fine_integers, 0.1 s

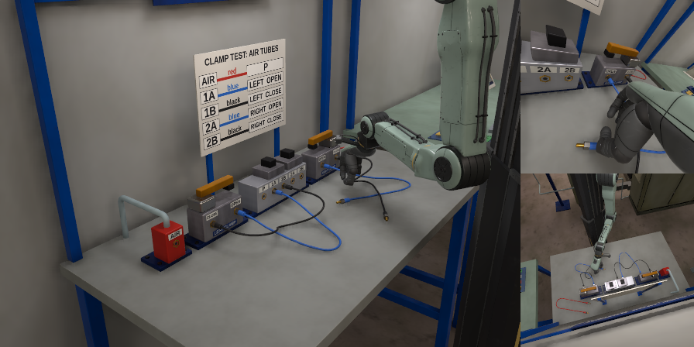R 267 -356 57, 15 5 -99, 13 -99 -3, 11, tips 22 35 129, 23 78 130, 8 52 89, -13 49 80. Base. Camera 407 1104 689, 9 -92 -38, -100 -8 -2
26669,-35623,5689,-30870,-1928,-2386,1100,2208,3486,12863,2327,7797,13033,805,5196,8896,-1338,4866,8007,0,0,0

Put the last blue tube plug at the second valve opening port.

26180,-33343,4888,-30697,-4311,-2372,1113,2213,3439,12838,2294,7820,13018,804,5204,8915,-1336,4808,7929,1,0,1
